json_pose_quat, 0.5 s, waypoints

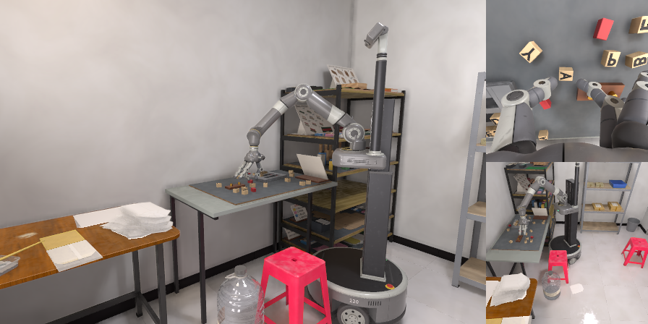R 660 138 76, 3 5 -100, 52 85 6, 36, tips 0 -31 176, 30 124 157, 0 28 178, -30 118 163. Base. Camera 27 1887 491, 37 -92 -17, -93 -37 -1
{"arm": {"position": [0.660, 0.138, 0.076], "rotation": [0.008, 0.273, 0.962, 0.028], "gripper": 0.036, "thumb": [0.000, -0.031, 0.176], "index": [0.030, 0.124, 0.157], "middle": [0.000, 0.028, 0.178], "ring": [-0.030, 0.118, 0.163]}, "base": [0.000, 0.000, 0.000]}

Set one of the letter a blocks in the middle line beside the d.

{"arm": {"position": [0.660, 0.137, 0.042], "rotation": [0.008, 0.273, 0.961, 0.028], "gripper": 0.040, "thumb": [0.000, -0.033, 0.176], "middle": [0.000, 0.030, 0.178], "ring": [-0.030, 0.121, 0.160]}}
